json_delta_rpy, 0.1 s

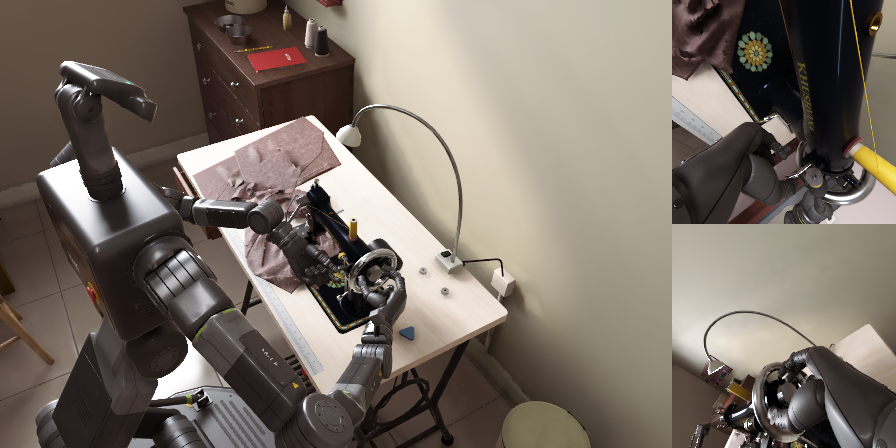R 441 -256 975, 26 97 -1, 97 -26 0, 44, tips 14 17 125, 24 76 125, 6 76 125, -10 40 66, -21 39 60. L 401 -161 929, 13 -99 7, -21 4 98, 17, tips 15 -24 125, 15 -68 125, 7 -43 74, -10 -40 66, -21 -39 60. Base. Camera -204 -904 1967, 47 57 -67, 77 -63 0

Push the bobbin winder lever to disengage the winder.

{"left": {"position": {"x": -0.1, "y": 1.3, "z": 5.1}, "grip": 0.09, "thumb": {"thumb_x": 0.1, "thumb_y": -1.1, "thumb_z": 0.0}, "index": {"index_x": 1.0, "index_y": 1.0, "index_z": 0.0}}}
